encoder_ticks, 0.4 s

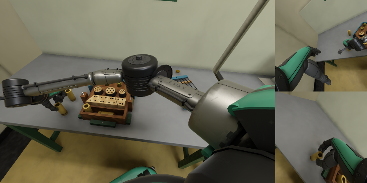R joints 83 -5 -92 70 41 -86 93, 533 133 77, 0 0 -100, 97 -24 0, 30, tips 15 25 124, 24 70 125, 7 72 125, -10 40 65, -21 39 59. L joints 107 85 -62 117 94 -91 24, 410 331 397, 0 0 -100, -99 16 0, 96, tips 15 12 123, 21 -106 124, 4 -106 125, -13 -107 122, -28 -104 102. Torso joints 272. Base. Head -28 43. Camera 114 -39 504, 58 -34 -74, -46 -88 4
2993,1990,997,2843,2520,1074,3108,30,15,25,124,24,70,125,7,72,125,-10,40,65,-21,39,59,3270,3010,1346,3378,3122,1011,2326,96,15,12,123,21,-106,124,4,-106,125,-13,-107,122,-28,-104,102,272,0,0,2048,1731,2537

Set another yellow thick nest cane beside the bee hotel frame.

2993,1989,997,2841,2520,1075,3107,23,15,28,124,23,67,125,7,68,125,-10,40,66,-21,39,60,3270,3010,1346,3378,3122,1011,2326,96,15,12,123,21,-106,124,4,-106,125,-13,-107,122,-28,-104,102,272,0,0,2048,1732,2537
